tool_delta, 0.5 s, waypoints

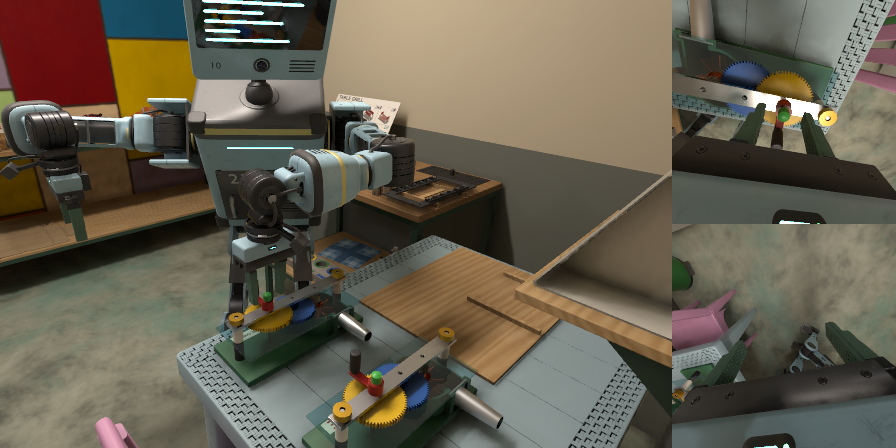R -560 376 823, 0 100 -1, -65 1 76, 110. L -125 449 689, 0 100 -1, -74 -1 -68, 50. Base. Camera 1308, 1 40 92, 100 -2 0

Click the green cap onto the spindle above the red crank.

R500500500 L500500489500500500501 B500500500
